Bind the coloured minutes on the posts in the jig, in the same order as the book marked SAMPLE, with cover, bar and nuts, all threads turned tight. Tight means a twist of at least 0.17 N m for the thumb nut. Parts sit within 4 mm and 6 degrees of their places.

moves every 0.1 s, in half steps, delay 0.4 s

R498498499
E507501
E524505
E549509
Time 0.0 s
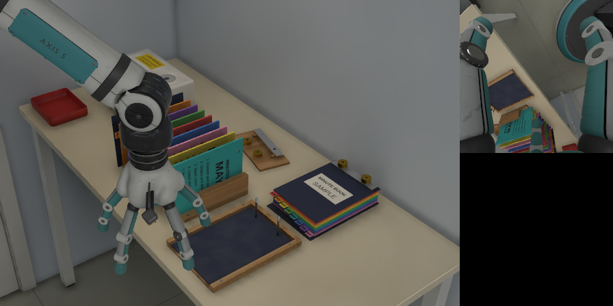C534 R471680457500600500434500575158t500410647i585472647m553573647r447573647l415472647e387560465

E578515
E605520
E630525
E649529
E663532
E670533
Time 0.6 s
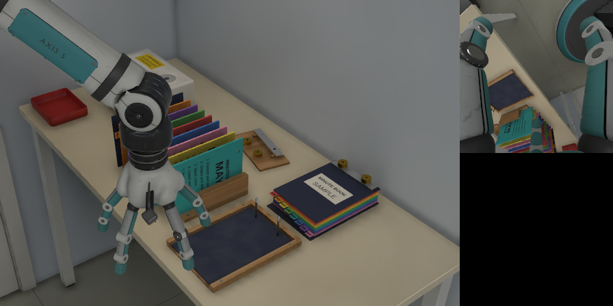C534 R471680457500600500434500575158t500410647i585472647m553573647r447573647l415472647e387560465

E670533
E664531
E652529
E634526
E610521
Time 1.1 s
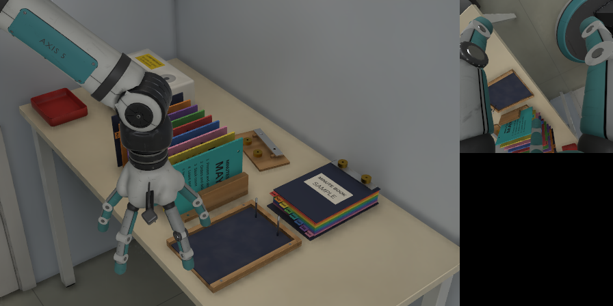C534 R471680457500600500434500575158t500410647i585472647m553573647r447573647l415472647e387560465

E582516
E551510
hold
hold
hold
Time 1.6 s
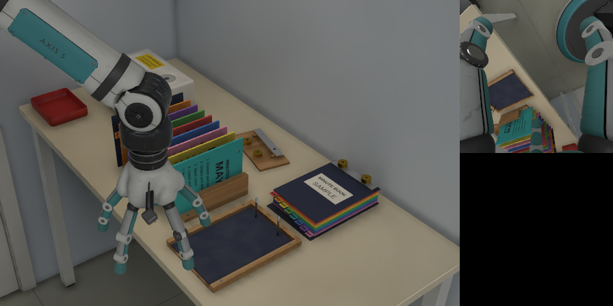C534 R471680457500600500434500575158t500410647i585472647m553573647r447573647l415472647e387560465

hold
hold
hold
hold
E494499
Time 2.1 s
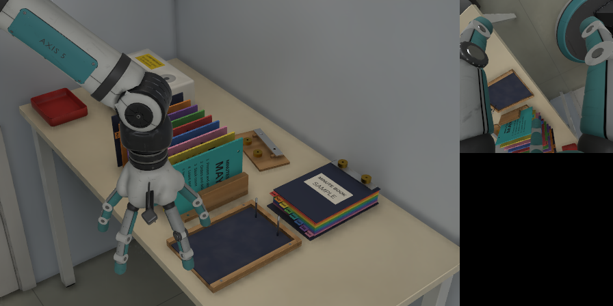C534 R471680457500600500434500575158t500410647i585472647m553573647r447573647l415472647e387560465

E478496
E455492
E429487
E404483
E380479
E360476
E344473
E332470
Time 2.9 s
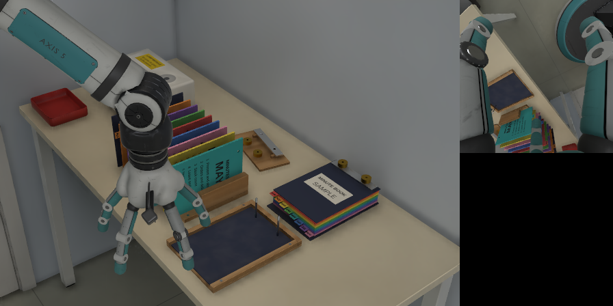C534 R471680457500600500434500575158t500410647i585472647m553573647r447573647l415472647e387560465

E324469
E321468
E322469
E329470
E340472
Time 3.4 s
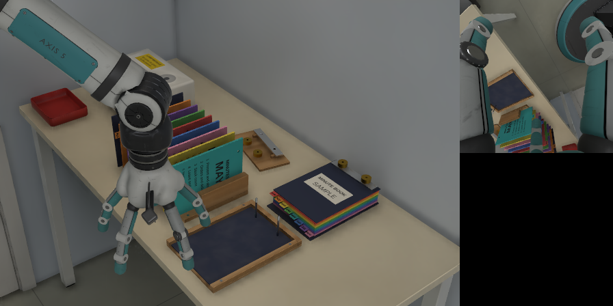C534 R471680457500600500434500575158t500410647i585472647m553573647r447573647l415472647e387560465

E355474
E374478
E396482
E422486
E449491
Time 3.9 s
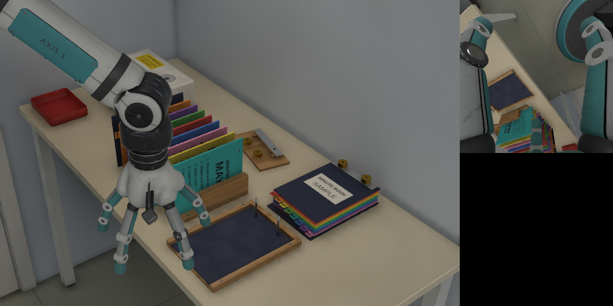C534 R471680457500600500434500575158t500410647i585472647m553573647r447573647l415472647e387560465

hold
hold
hold
hold
hold
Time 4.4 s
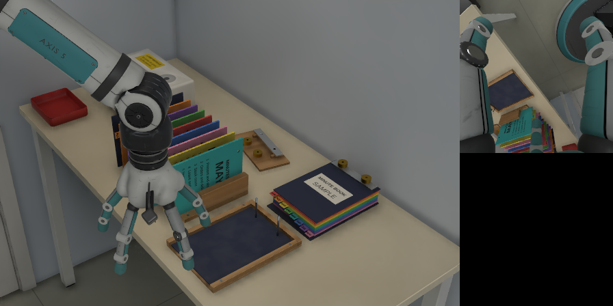C534 R471680457500600500434500575158t500410647i585472647m553573647r447573647l415472647e387560465

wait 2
B500502500
B499508500
B497516500
B495524500
B493532499
B492540499
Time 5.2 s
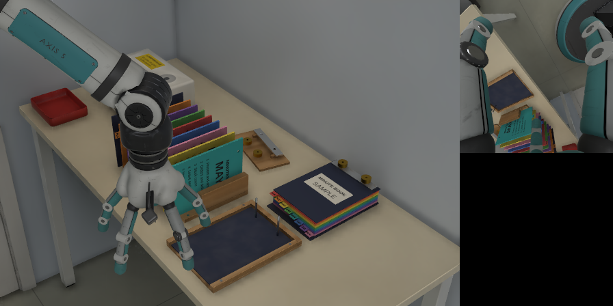C534 R471680457500600500434500575158t500410647i585472647m553573647r447573647l415472647e387560466

B492546499
B491551500
B490555499
B489558499
B488561499
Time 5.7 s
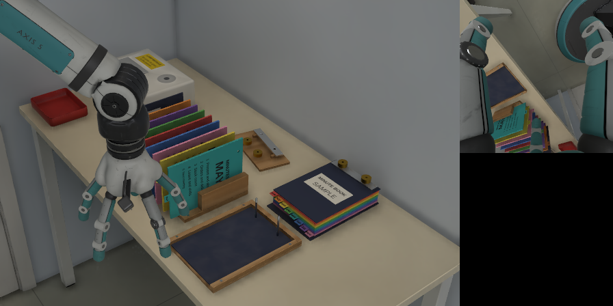C534 R462680464500600500434500575158t500410647i585472647m553573647r447573647l415472647e375560474

B488562499
B489561499
B489559499
B489557500
B490553500
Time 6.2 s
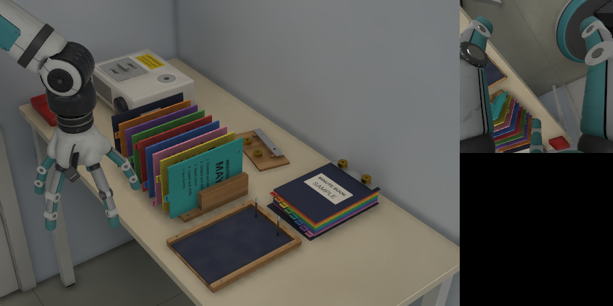C534 R438680482500600500434500576158t500410647i585472647m553573647r447573647l415472647e352560493

B491548499
B492542499
B493536499
B495528500
B496520500
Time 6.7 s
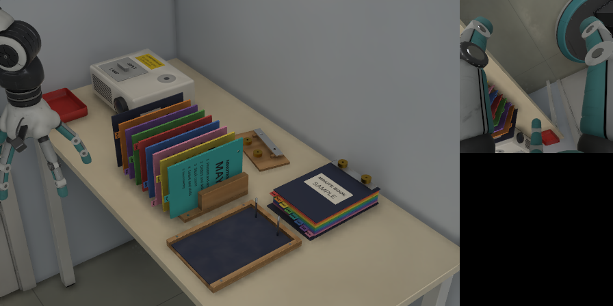C534 R412680502500600500435500576158t500410647i585472647m553573647r447573647l415472647e326560513

B498512500
hold
hold
B500500500
Ri503499499l497499499
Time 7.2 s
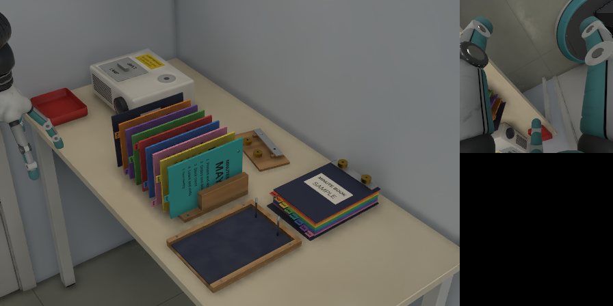C534 R396680515500600500435500576158t500410647i585472647m553573647r447573647l415472647e312560525

Ri511497495l489497495
Ri514496493l486496493
Ri521493486l479493486
Ri517494488l483494488
hold
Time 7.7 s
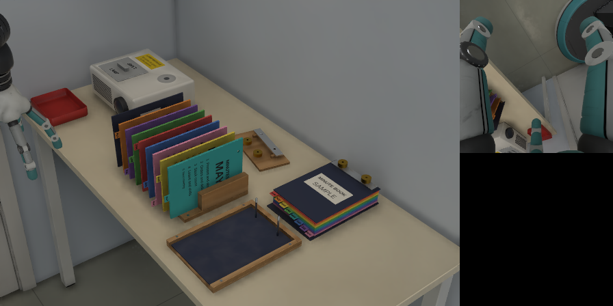C534 R395680516500600500435500576158t500410647i586472647m553573647r447573647l414472647e311560525

Ri507498494l493498494
hold
Rt500501500
R498502504502508500500t500504500m498497500r502497500
R498506510506520502500t500507500m496494500r504494500
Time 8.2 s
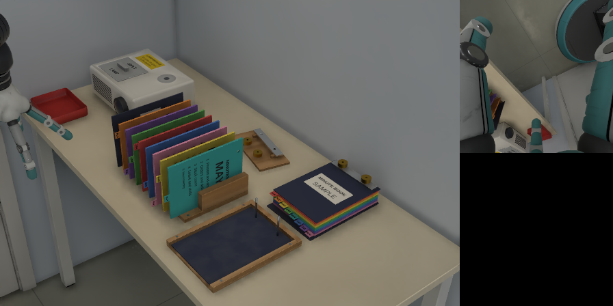C534 R395680516500600500435500576158t500410647i610464632m553573647r447573647l390464632e311560525

R498512518510534504500t500510500m494492500r506492500
R499514524512544504500t500511500m494491500r506491500
R499516528514552506500t500509500m494491500r506491500
R499518530516558508500t500506500m494491500r506491500
R499518530516560510500t500505500m493491500r507491500
R501516530516560512500t500505500m493491500r507491500
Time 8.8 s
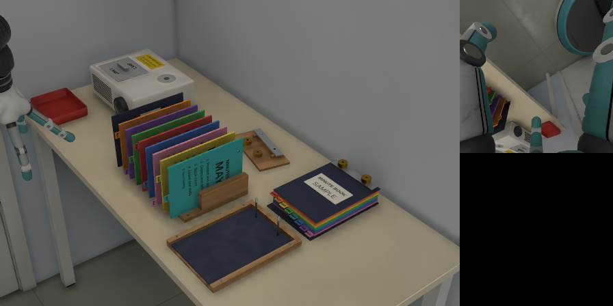C534 R395681518499600504447496584149t500417647i611464631m549567647r451567647l389464631e313561525

R501516530516558512500t500506500m493491500r507491500
R503514530516558514500t500507500m493491500r506491500
R503512528516558516500t500508500m493491500r507491500
R505512528516558516500t500509500m493491500r507491500
R505512528516558518500t500509500m493491500r507491500
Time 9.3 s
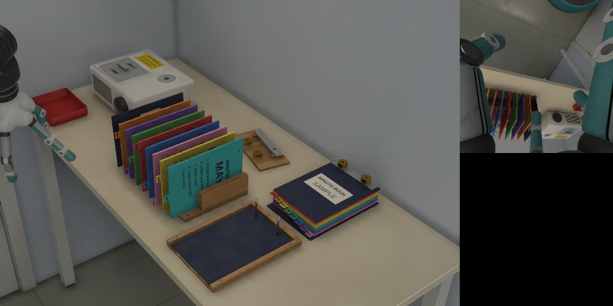C534 R395686527496598519498481598119t500429647i611464631m539553647r461553647l389464631e318563524

R505512528514558520500t500508500m493490500r507490500
R507508526514558520500t500508500m493490500r507490500
R507508526516556522500t500509500m493490500r507490500
R507508524516556522500t500511500m493490500r507490500
R510508522515556524500t500511500m493490500r507490500
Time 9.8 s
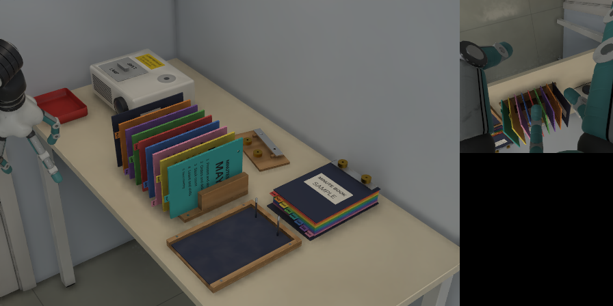C534 R397690535496594535553472580090t500441647i611464631m529540647r471540647l389464631e323565523

R510508522515556526500t500511499m493490499r507490499
R512508522515554526500t500511499m493490499r507490499
R512506522515554526500t500512500m493490500r507490500
R514506520515554528500t500512500m493491500r507491500
R514506518515552528500t500511500m497496500r503496500
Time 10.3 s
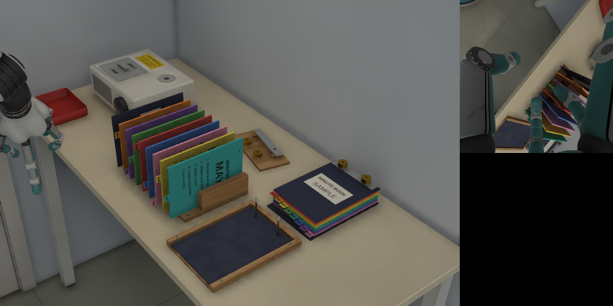C534 R399693543499587548591480537057t500456647i611464631m519526647r481526647l389464631e327567522

R514506516517552528500t500511500m497496499r503496499
R516504516517552530500t500511500
R516504514517552532500t500503499
R516506514519550532500t500507495i500500499m494492495r506492495l500500499
R518506512519550532500t500502500i502499498m500499500r500499500l498499498
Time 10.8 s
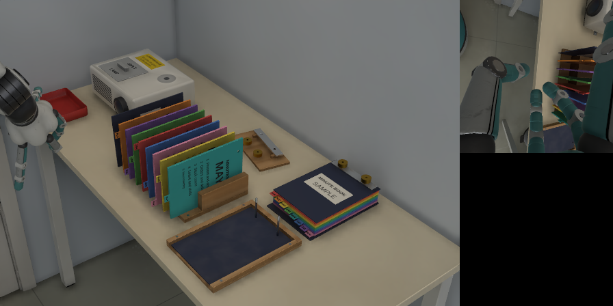C534 R404695549504580560599505486024t500473647i611464631m510514647r490514647l389464631e332570522

R518506510519550532500m501501501r499501501
R518504508519548532500
R518504508521548534500t500502499i502499498m498499499r502499499
R520504506521548534500t500510494i498501502m494492495r506492495l502501502
R520504504521546534500t500501500i500500499m500501500r500501500l500500499
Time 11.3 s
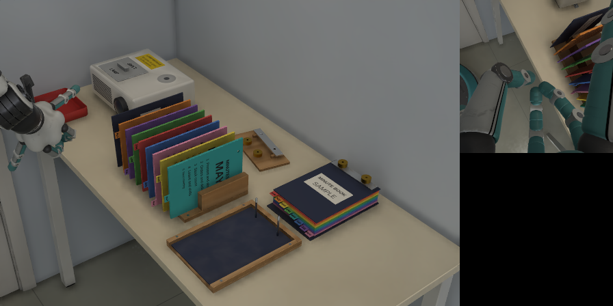C534 R409696553512572568575538446009t500485644i610465632m507508645r493508645l390465632e336573520

R520506504523546535500t500502499i499500500m499499499r502499499l501500500
R520506502523546537500t500504498i498501502m496497497r504497497l502501502
R520506500523546537500t500498502i504499496m501503501r499503501l496499496
R520506500525544535500i504499496l496499496
R520506498525544535500
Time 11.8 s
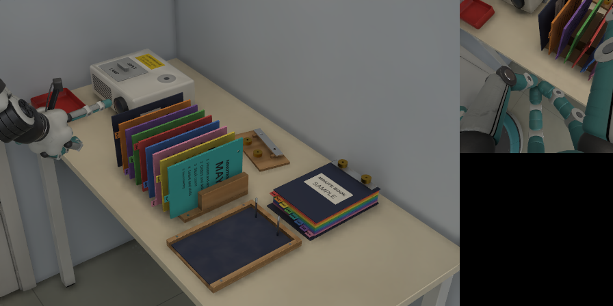C534 R415698556522564574529568433003t500490643i611464631m507507644r493507644l389464631e340577519

R520508496527544537500
R520508496527542537500i502499498r500501501l498499498
R520508494527542537500
R520508492529542537500
R520510490529542535500i504499496l496499496
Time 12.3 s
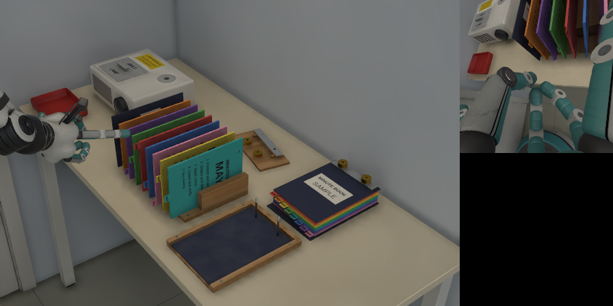C534 R421700556534556576476583449011t500487646i609465633m508511646r492511646l391465633e344580518

R520510488529542535500
R518510486531542535500
R518510486533542535500
R518512484533540535500
R518512482533540533500
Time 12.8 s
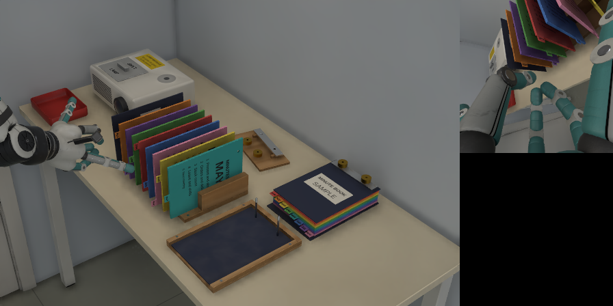C534 R428703554545549574435575489012t500486646i608465633m508511646r492512647l392465633e348584517

R518512482535540533500
R516514482535540533500
R516514480535538531500
R512514480533534527500
R510510482528528523500
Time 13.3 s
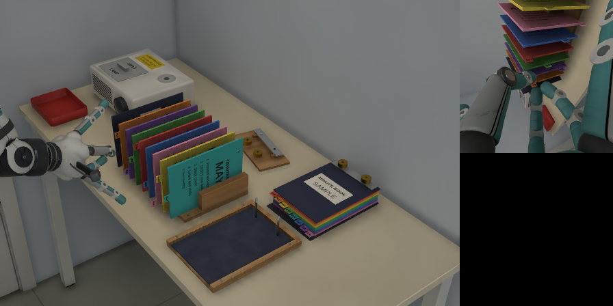C534 R434706550557544569420546538012t500486646i608465633m508511646r492512647l392465633e351588516

R508506486522522516500
R502504492512514510500
R498500498504506504500
hold
R498498500
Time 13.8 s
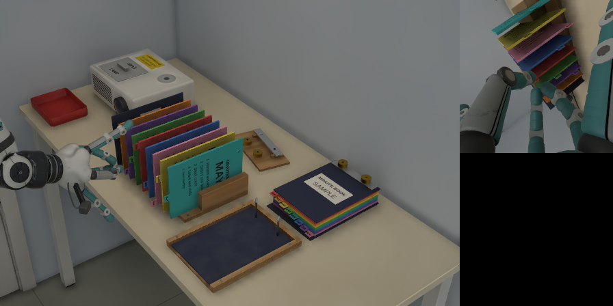C534 R439710545567541562430507571012t500486646i608465633m508511646r492512647l392465633e354592515

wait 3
R496496500
hold
R496496500
hold
hold
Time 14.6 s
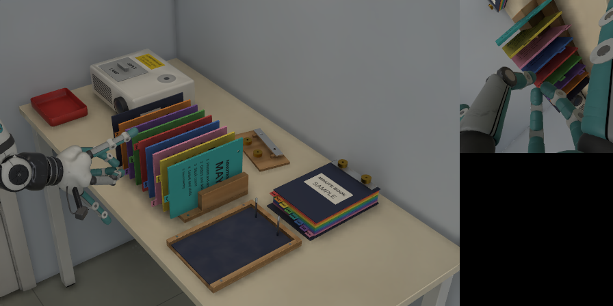C534 R440711544569541559435500576012t500486646i608465633m508511646r492512647l392465633e354593515

R510508510502502498500
R526520521504504496500
R535528531504506494500
R539530533504508494500
R535528531504508494500
R529522525502506496500
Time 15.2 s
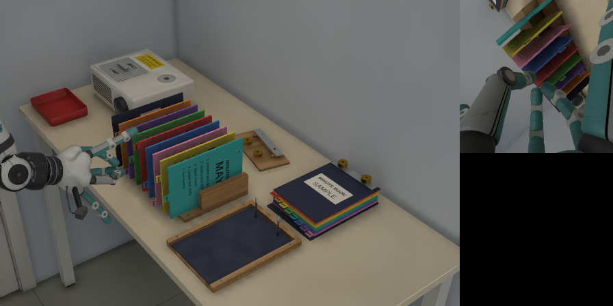C534 R440711544569541559435500576012t500486646i608465633m508511646r492512647l392465633e355593515

R516512514502504498500
hold
hold
hold
R504500504
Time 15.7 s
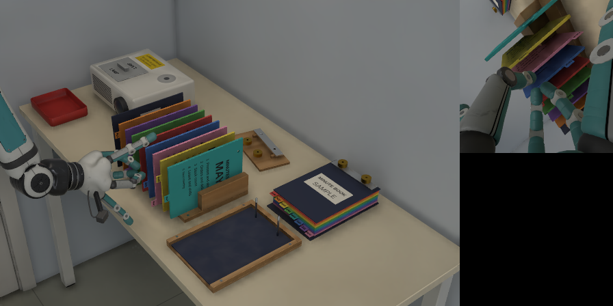C534 R450719552575535556440500580012t500486646i608465633m508511646r492512647l392465633e362604521

R512500510498500498500
R518502516
R520502518
R518500516
R518498512
